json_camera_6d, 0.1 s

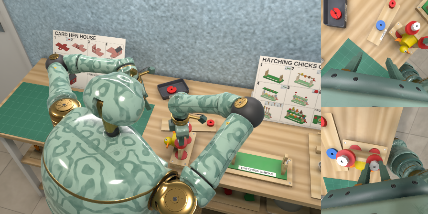R 83 132 1247, 5 69 72, 11 72 -69, 25. L -60 -25 1338, 36 60 72, 21 69 -69, 68. Base. Camera 1913, -5 -69 -72
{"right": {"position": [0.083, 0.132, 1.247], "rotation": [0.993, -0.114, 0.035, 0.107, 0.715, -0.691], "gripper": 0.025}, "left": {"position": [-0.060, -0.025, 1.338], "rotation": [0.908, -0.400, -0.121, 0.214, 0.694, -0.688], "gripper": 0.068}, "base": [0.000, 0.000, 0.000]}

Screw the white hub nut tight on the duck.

{"right": {"position": [0.082, 0.132, 1.247], "rotation": [0.992, -0.120, 0.041, 0.115, 0.714, -0.691], "gripper": 0.038}, "left": {"position": [-0.060, -0.025, 1.338], "rotation": [0.908, -0.400, -0.121, 0.214, 0.694, -0.687], "gripper": 0.068}, "base": [0.000, 0.000, 0.000]}
